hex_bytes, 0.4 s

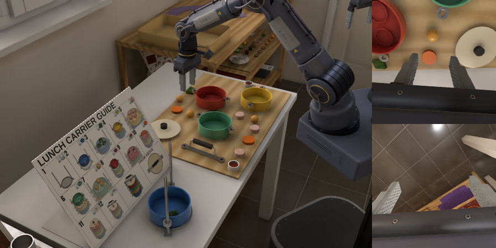R 711 640 1624, 0 100 0, -88 0 -48, 110. L -1 763 1337, 0 100 0, -58 0 -82, 50. Base. Camera 918, -1 58 82, 100 1 0

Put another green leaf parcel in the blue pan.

8037FC8008008008000005CF4459D78097FB6F68C4800800800
